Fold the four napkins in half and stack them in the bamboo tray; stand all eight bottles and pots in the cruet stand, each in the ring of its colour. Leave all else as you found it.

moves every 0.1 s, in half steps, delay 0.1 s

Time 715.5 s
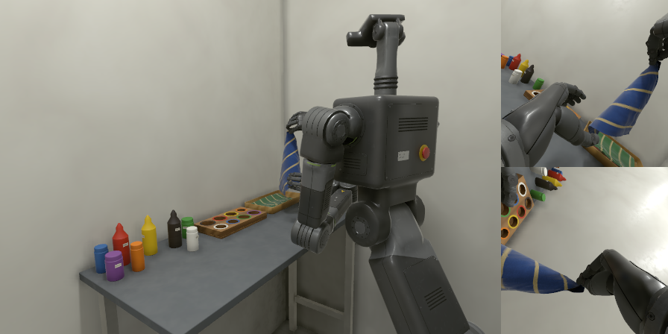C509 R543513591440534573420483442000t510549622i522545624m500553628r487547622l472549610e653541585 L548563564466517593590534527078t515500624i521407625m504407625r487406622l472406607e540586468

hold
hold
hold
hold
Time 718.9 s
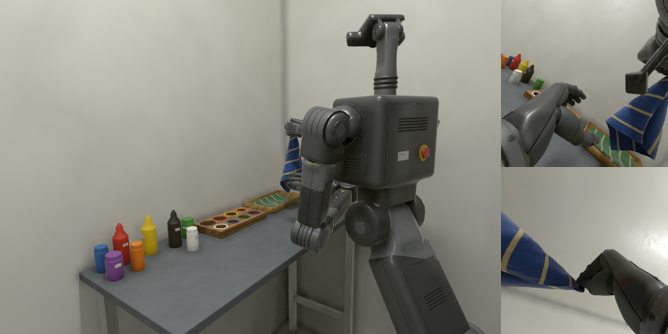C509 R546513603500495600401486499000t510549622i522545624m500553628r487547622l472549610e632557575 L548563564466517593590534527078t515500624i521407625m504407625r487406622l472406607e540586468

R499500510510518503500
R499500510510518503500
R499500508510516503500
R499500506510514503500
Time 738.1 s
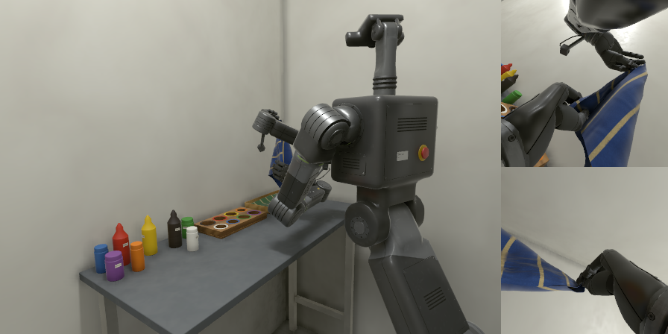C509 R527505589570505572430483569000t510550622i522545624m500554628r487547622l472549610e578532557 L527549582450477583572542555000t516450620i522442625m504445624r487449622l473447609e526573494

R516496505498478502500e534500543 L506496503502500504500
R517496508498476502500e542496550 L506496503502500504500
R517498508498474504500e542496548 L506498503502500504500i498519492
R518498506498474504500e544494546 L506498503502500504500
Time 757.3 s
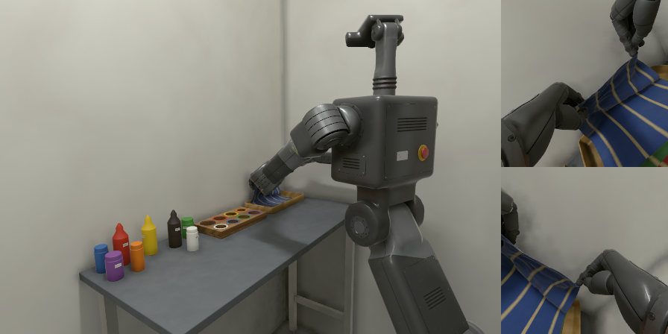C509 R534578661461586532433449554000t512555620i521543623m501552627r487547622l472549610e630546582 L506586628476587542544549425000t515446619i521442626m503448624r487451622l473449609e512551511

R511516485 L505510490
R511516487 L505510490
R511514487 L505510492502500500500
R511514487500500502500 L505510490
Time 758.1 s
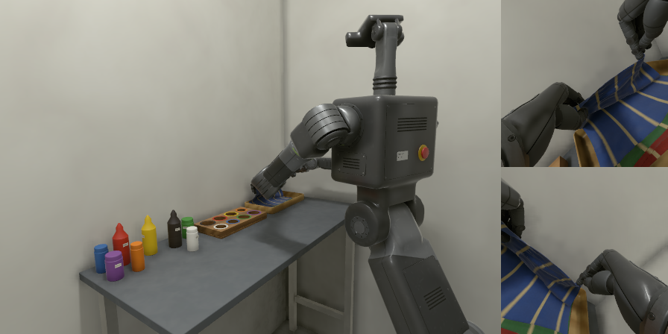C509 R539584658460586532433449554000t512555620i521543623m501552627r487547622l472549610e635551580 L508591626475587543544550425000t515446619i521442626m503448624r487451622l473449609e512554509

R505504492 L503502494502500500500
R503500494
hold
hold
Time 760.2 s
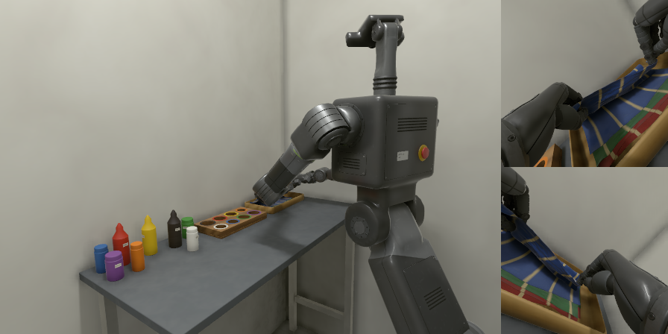C509 R546596653455582536437442552000t512556620i521543623m501552627r487547622l472549610e643558575 L512597621472583549542556429000t515447619i521442626m503448624r487451622l473449609e513559505

R507506493 L501502494502500500500
R505504494 L501500494502500500500
hold
hold
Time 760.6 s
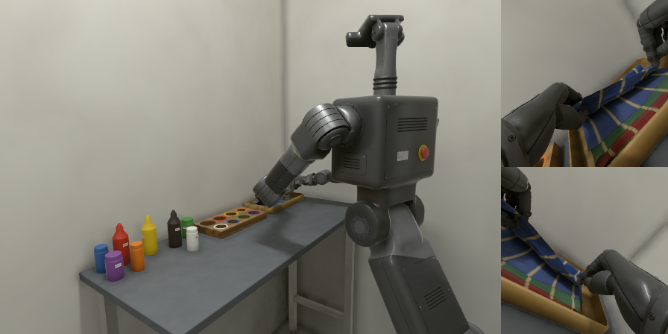C509 R547597652455581537437441551000t512556620i521543623m501552627r487547622l472549610e644559574 L513597621472582550542557429000t515447619i521442626m503448624r487451622l473449609e513560504

hold
R500498496
hold
R502498496
R508500497 L499498492
R514504495 L499498488
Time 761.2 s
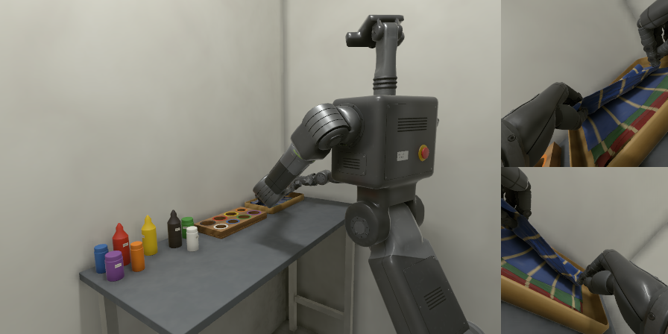C509 R548598652455581537437441551000t512556620i521543623m501552627r487547622l472549610e644559574 L513597620472582550542557429000t515447619i521442626m503448624r487451622l473449609e513560504

R518506496 L501498486
R516504495498500498500t507519489m504487493 L501498486498500498500t504484491
R514502497496500496500t506510495i498493497m504492496r500503500l500503500 L499498486496500498500t503492496i499516494m501503499r500497500l500498500
R510498499497500494500t504496502i499502500m503496497r500504500l500504500 L497498486494500497500t501507503i499507498m500498501r500493500l500495500
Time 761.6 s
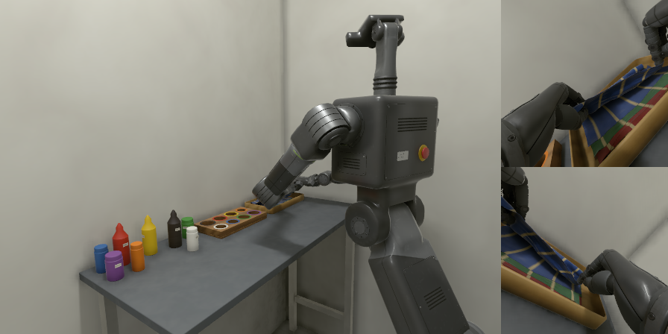C509 R550599652455582536436442552000t512556620i521544624m501552628r487547622l472550610e647559574 L514598619473583549542556429000t515447619i522442626m503448624r487450622l473448609e512561502

R508496501495500494500t503481505i501512502m502505499r500507500l499512501 L495496488492500497500t500519505i499499499m500493501r500490500l500492500
R508494501495500492500t504483506i501509502m502499498r500504500l500504500 L495496490492498495500t500519506i499501499m500494501r500494500l500495500
R506492501495500492500t504474506i501513502m501504499r500508500l499507500 L497494492492498495500t499523505i499497498m501489501r500492500l500494500
R500490496495498492500t505473507i501517504m501500498r500503500l501500499 L507494493491500493500t499508502i500498500m501496501r500497500l500495500
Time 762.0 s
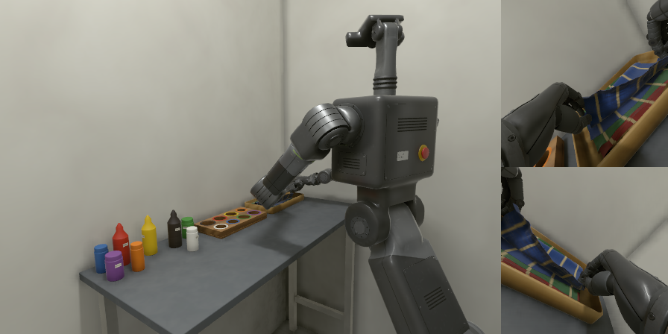C509 R552599652459585533434447553000t512556618i521544621m502556627r487554622l472558610e648557575 L513598617474586545544551426010t515466625i521441625m503440625r487441622l473441609e511560502

R502488496493500491500t506464507i502524504m501506499r500507500l501505499 L507492493490502495500t500507500i500493500m501494500r500493500l500491500
R502486496493500491500t507464508i501526506m501499498r500502500l501502499 L509490491490500495500t500500499i500498500m500499500r500497500l500495500
R503482494493500491500t509454508i501532507m501504499r500507500l500507500 L511490487492500495500t500504499i500494500m500494500r500493500l500493500
R505480492495500492500t509466506m501502499r500503500l500504500 L515488485493500493500t500501500i500498500m500498500r500498500l500498500
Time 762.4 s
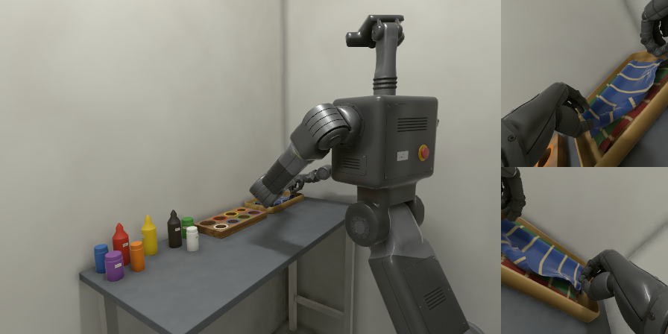C509 R553597652464589529431454556024t517524625i521566625m503560625r487560622l472562609e648555577 L515596616478589539545545423021t515471624i521436625m504435625r487434622l473433609e510559502

R505478488495500494500t499497500i500505500m501508500r500508500l500508500 L518486481492500495500t500505500i500494500m500494500r500495500l500494500
R505476486496500496500t496510499i500496499 L520482482494500497500t500503500i500497500m500498500r500498500l500498500
R503474486t496507499i500498499m500508500r500508500l500508500 L517480483496500498500t500505500i500495500m500496500r500496500l500496500
R505476486498500498500t498503499 L511480485t500502500i500498500m500498500
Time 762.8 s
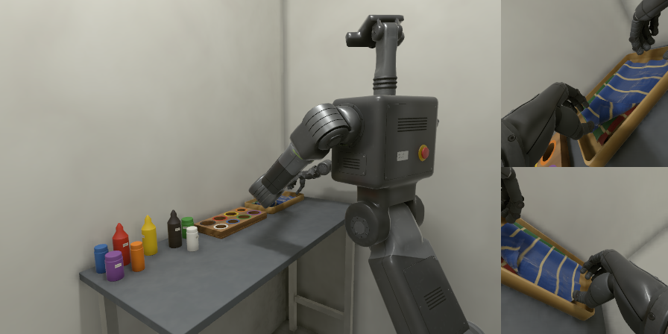C509 R554592650467591527429458557033t516522625i521571625m504569625r487570622l472572609e650554577 L519593612480591535546541421032t515477624i521430625m504430625r487429622l472428610e510560502

R505474484498500498500t499498499i500503500m500506500r500505500l500505500 L510474483498500498500t500504500i500496500m500496500r500496500l500496500e488492499
R506468480498500498500t499498500r500504500l500503500 L512466479496500498500i500498500
R506466476498500496500t500497500i500503500m500504500r500504500l500504500 L514462475496500498500t500504500i500496500m500496500r500496500l500496500
R508466475496500496500t500497500i500503500m500503500r500503500 L514462475496500498500i500498500m500498500r500498500
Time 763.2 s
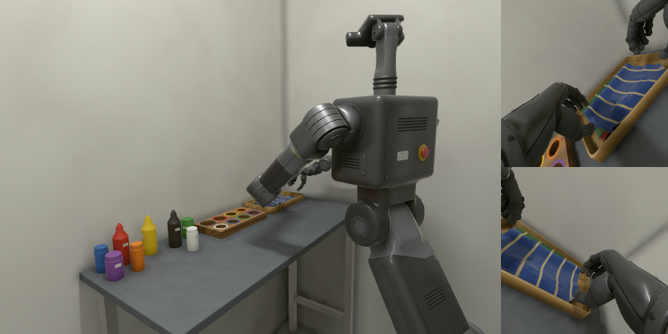C509 R555588647469591526429460557039t515520624i521573625m504574625r487574622l472576609e653554577 L521588609481592534547539421038t515480624i521427625m504426626r487426622l472424610e507558501

R508466475t500496500i500504500m500503500r500503500l500504500 L512464473496500498500t500504500i500496500m500497500r500496500l500496500
R506466474496500498500r500503500 L512464473i500498500r500498500
R504468474t500497500i500503500m500503500r500503500l500503500 L511466471496500498500t500504500i500496500m500496500r500496500l500497500
R504468472498500496500t500497500i500503500m500503500r500503500l500503500 L509466471i500498500r500498500
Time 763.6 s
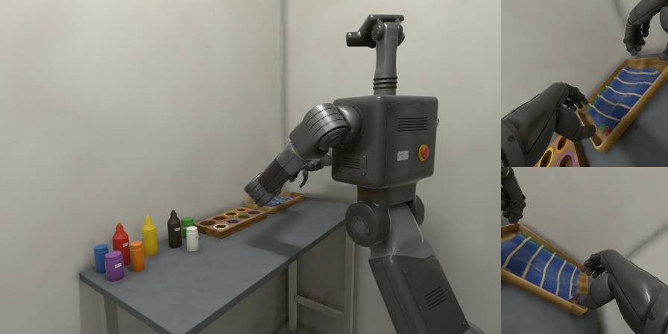C509 R557582642471593524428462558046t515516624i521577625m504577625r487578622l472580609e656553577 L524582604482593532547536420046t515484624i521423625m504423626r487422622l472420610e506558500

R505470470498500496500t500497500i500503500m500504500r500503500l500503500 L507466468496500498500t500504500i500496500m500496500r500496500l500497500
R505470470t500497500 L507468468i500498500m500498500
R504474472498500498500t500497500i500503500m500503500r500503500l500503500 L507470470496500500500t500503500i500497500m500497500r500497500l500497500
R504478474498500498500t500497500r500503500 L504474472i500498500r500498500l500497500
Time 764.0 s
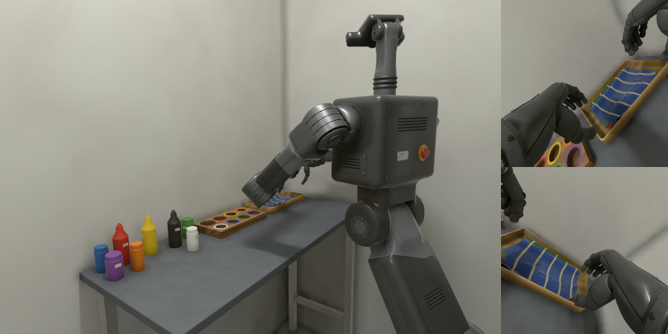C509 R558577637472593523427464559053t515513624i522581625m504581625r487581622l472584609e658552577 L525576599483594530548534419053t514487624i521419625m504419626r487418622l472417610e504558498

R502482480 L502480478498500498500t501502500i500498500m500498500r500498500
R501486484498500498500 L501486484
Le494494501
hold
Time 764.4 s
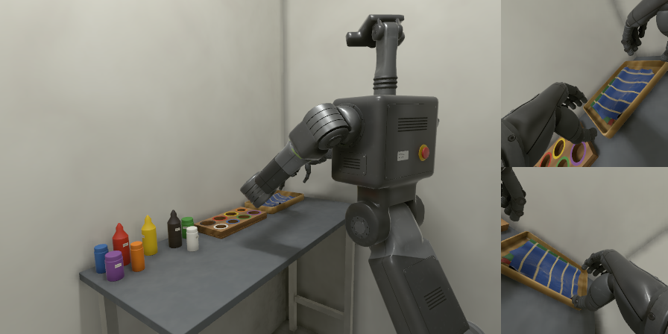C509 R558574635474594522427466559056t515511624i522582625m504582625r487583622l472585609e659551578 L526574596484594529548533419056t515489624i521418625m504417626r487417622l472414610e502557498

hold
hold
R500494500 L502502502498498500500t500499500i500501500m500501500r500501500l500501500
R500488502500498502500t500501500r500499500 L503506508496496498500t500497500i500503500m500503500r500503500
R499484506 L504514518494494497500t500495500i500502500m500501500l500504500
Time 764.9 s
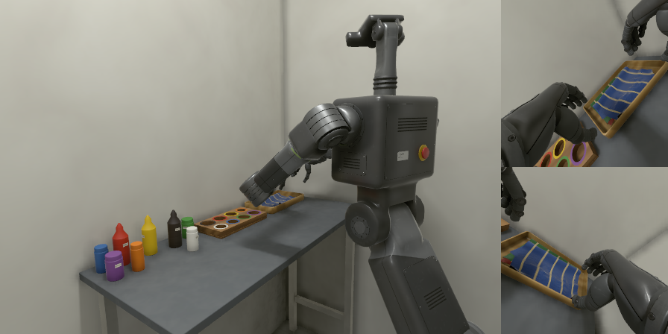C509 R558574635473594522427466559056t515511624i522582625m504582625r487583622l472585609e659551578 L526574597484595527549532419055t515488624i521419625m504418626r487418622l472415610e503557499

R501480510502498502500i499499500m500499500l500499500 L506518525494492495500t500488499i500506500m500503499r500505500l500505500
R501478514 L506522527492490495500t500497500i500504500m500504500l500502499
R501476514m501500500r500499500l500499500 L506522527492490495500t500494499i500505499m500504499r500505500l500504499
R499476514502498502500t500501500m500499500 L504522524492490495500t500501500i500502500m500501500r500502500l500501500
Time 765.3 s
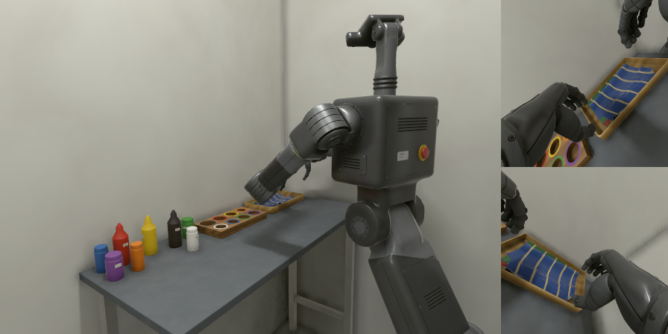C509 R559570638472594522427465558055t515512624i521581625m504582625r487582622l472584609e659549579 L528579602486597522555526420042t515481624i521424625m504423625r487423622l472420609e508556504

R499476514r500499500l500499500 L504522522492490495500t500497500i500504500m500505500r500505500l500506500
R499474514t501506500i500497500 L504524522492490495500
R497476514502500502500t500501500i501500500r500499500 L504526520492490495500t500497500i500504500r500505500l500505500
R497476516i500499500m500499500 L504526518493490493500t499500500i499500500m500500501
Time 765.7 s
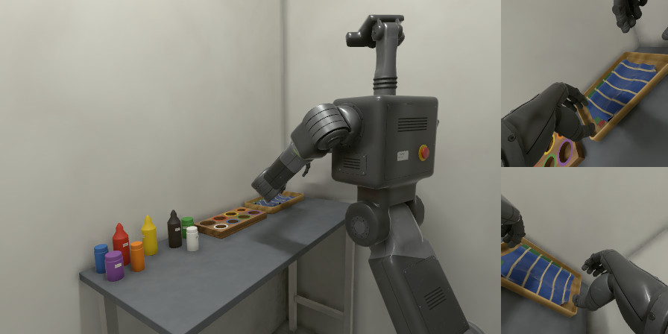C509 R559567641471593522427464557051t515515624i521580625m504581625r487582622l472583609e658547581 L528583606487598516560520423036t515478624i521428625m504427625r487427622l472426609e514555509

R497474516502498502500 L504526518493488493500t500492499i500504500m500502500r500503500l500503500e522480528
R496472518502498502500 L502528518493488493500t500500501i500501500e515470531
R494472522504500502500 L500530518493486493500t500498500i500501500r500502500l500502500e515466533
R492472521 L501530514491488491500t501489498i500506499m500505499e518468530
